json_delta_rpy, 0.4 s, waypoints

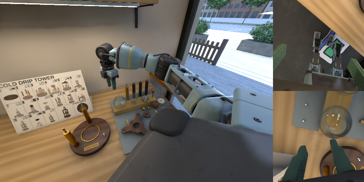R 594 -351 204, 0 0 -100, -100 4 0, 41. L 328 159 404, 0 0 -100, 0 -100 0, 110. Base. Head -50 38. Camera 155 -66 557, 51 -60 -62, -77 -64 0

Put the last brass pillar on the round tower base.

{"right": {"position": {"x": -6.1, "y": -115.3, "z": -21.6}, "rotation": {"roll": -0.2, "pitch": -0.2, "yaw": 18.9}}, "head": {"pan": 0.0, "tilt": -0.1}}
